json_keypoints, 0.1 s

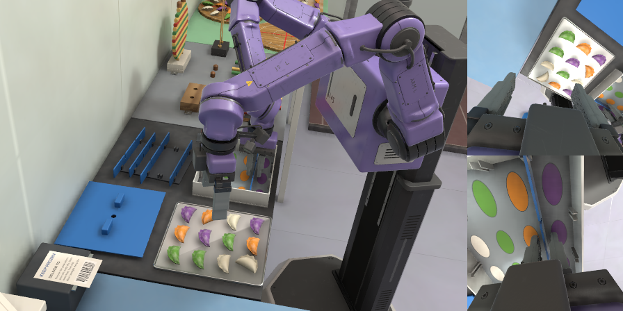R 329 -35 29, 0 0 -100, -93 37 0, 18. L 520 297 227, 0 0 -100, 0 -100 0, 94. Base. Camera 726 1117 926, -23 -79 -57, -97 22 9
{"right": {"points": [328.0, -35.1, 149.0, 346.2, -41.8, 29.1, 310.8, -27.7, 29.0]}, "left": {"points": [519.6, 297.4, 347.3, 519.5, 240.4, 227.3, 519.5, 354.4, 227.3]}, "base": [0.0, 0.0, 0.000]}

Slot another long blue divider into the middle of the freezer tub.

{"right": {"points": [329.6, -36.5, 174.1, 348.0, -43.1, 54.2, 312.5, -29.0, 54.0]}, "left": {"points": [519.5, 297.3, 347.4, 519.4, 240.3, 227.4, 519.4, 354.3, 227.4]}, "base": [-0.2, 0.0, 0.000]}
